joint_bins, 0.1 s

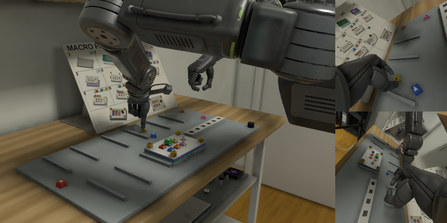R joints 124 52 -134 121 112 -30 -18, 440 -130 138, 0 0 -100, 36 93 0, 4, tips 15 27 90, 15 52 92, 6 36 62, -8 34 55, -18 33 50. L joints 99 20 -125 90 75 -25 38, 560 -1 38, 0 0 -100, -69 73 0, 10, tips 12 -23 105, 13 -56 105, 6 -36 62, -8 -34 55, -18 -33 50. Torso joints 670. Base. Camera -41 673 361, 58 -76 -30, -79 -61 3

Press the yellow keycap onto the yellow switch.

128 128 128 128 128 128 128 12 128 128 128 128 128 128 128 128 128 128 128 128 128 128 128 124 129 131 127 124 126 128 32 128 128 128 128 128 128 128 128 128 128 128 128 128 128 128 129 128 128 128
